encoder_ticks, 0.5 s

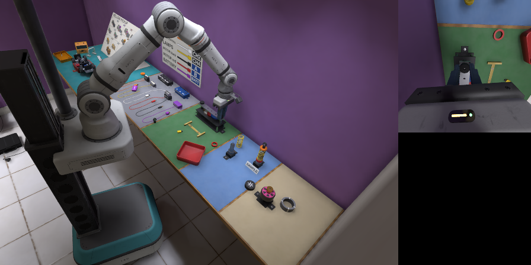R joints 2 42 97 0 41 -116, 626 -23 95, 0 0 -100, -91 -40 0, 22. Torso joints 532. Base. Camera 108 -852 853, 32 66 -67, 92 -38 7
2074,2528,3150,2048,2516,727,22,532,0,0,2048

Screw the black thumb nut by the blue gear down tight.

2074,2527,3152,2048,2513,1473,19,532,0,0,2048
